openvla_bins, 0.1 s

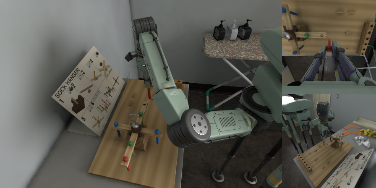R 32 -51 782, 9 71 70, 24 -70 68, 16. Base. Camera 757, -9 -71 -70

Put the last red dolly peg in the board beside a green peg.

123 132 124 128 128 128 0 128 128 128
